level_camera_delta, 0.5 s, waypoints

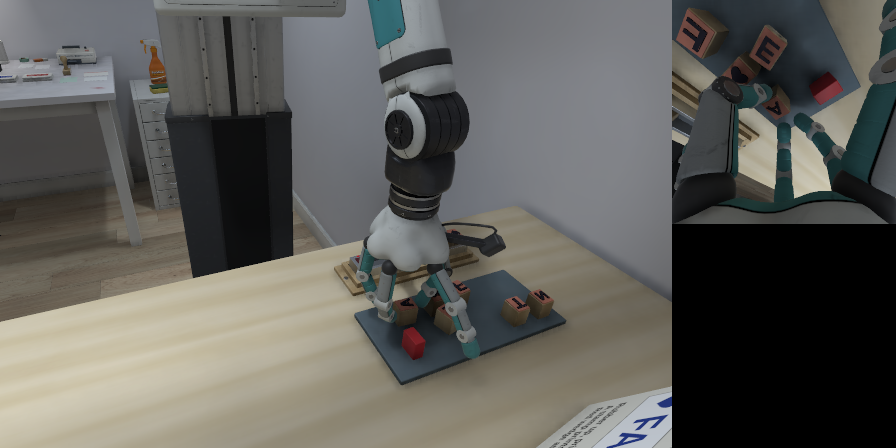R 100 398 448, 0 100 0, -94 0 -35, 35, tips 0 -35 147, 111 -36 130, 12 17 147, -12 17 147, -111 -36 130. Camera 441, 2 52 85, 100 -4 0

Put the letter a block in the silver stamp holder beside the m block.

R504505501500500500501t500500500i500500500m500500500r500500500l500500500
